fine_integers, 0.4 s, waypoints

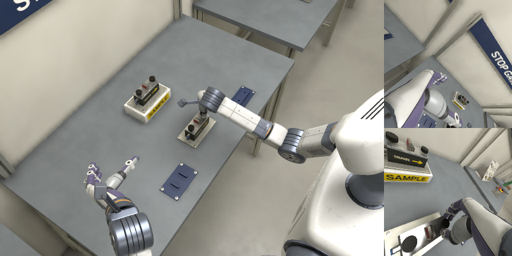R 603 -316 79, -1 -1 -100, 63 -78 0, 26, tips 14 26 124, 24 66 125, 6 67 125, -10 42 58, -22 41 52. L 554 181 443, 40 -88 -25, -79 -47 39, 96, tips 15 12 123, 21 -106 124, 4 -106 125, -13 -107 122, -28 -104 102. Camera 168 422 1175, 32 -48 -82, -84 -55 0
60257,-31631,7934,29603,10402,-162,2564,1388,2610,12450,2370,6604,12493,613,6745,12525,-1015,4204,5789,-2203,4118,5245,55389,18124,44259,18395,-7011,10878,9600,1503,1196,12310,2112,-10563,12425,399,-10617,12531,-1256,-10692,12153,-2815,-10436,10223

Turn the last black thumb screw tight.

60398,-31681,8039,22011,22422,-30,2655,1487,2516,12450,2370,6817,12493,613,6796,12523,-1016,4140,6353,-2176,4008,5795,55430,18183,44290,18402,-7000,10882,9600,1502,1196,12309,2112,-10563,12425,399,-10616,12531,-1257,-10692,12153,-2816,-10435,10223
